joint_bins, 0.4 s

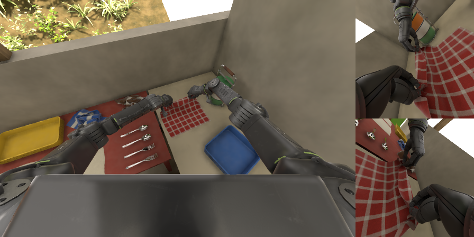R joints 56 11 -61 26 107 -46 -94, 655 -99 908, 23 9 -97, 27 95 15, 0, tips 14 39 101, 19 50 105, 5 48 104, -9 36 47, -18 35 43. L joints 42 25 -67 78 26 -39 14, 588 65 908, 23 9 -97, -74 66 -12, 0, tips 14 -37 102, 20 -49 105, 5 -48 104, -9 -36 47, -18 -35 43. Torso joints 889. Base. Head 0 60. Camera 122 1 1542, 50 0 -87, 0 -100 0

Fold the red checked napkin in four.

125 146 122 156 122 109 133 0 128 128 128 128 128 128 128 128 128 128 128 128 128 128 128 124 130 127 146 124 113 139 0 128 128 128 128 128 128 128 128 128 128 128 128 128 128 128 128 128 128 128 128 128
